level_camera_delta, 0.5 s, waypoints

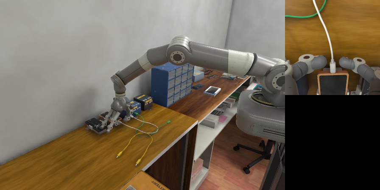R -135 624 960, -1 100 -5, -70 -4 -71, 24, tips 0 -24 157, 30 125 156, 0 23 159, -30 124 157. Base. Camera 661, 0 41 91, 100 1 0

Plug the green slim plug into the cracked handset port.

R506486496500500500502t500498500i500500500m500500501r500501500 B500500500
